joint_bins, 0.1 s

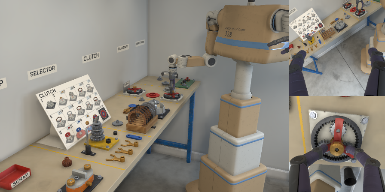R joints -6 3 19 101 39 -98 80, 243 -428 919, -1 0 -100, -73 -68 0, 37, tips 0 -27 146, 0 26 147. L joints 71 119 -63 122 -45 57 129, 248 386 1342, 36 -77 -53, -92 -21 -32, 126, tips 0 75 146, 0 -74 147. Torso joints 729. Base. Camera 1275 1130 1511, -43 -84 -32, -89 46 0

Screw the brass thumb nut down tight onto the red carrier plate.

128 126 134 129 111 128 94 74 128 128 128 128 128 128 128 128 128 128 128 128 128 255 128 128 128 128 128 128 128 128 128 128
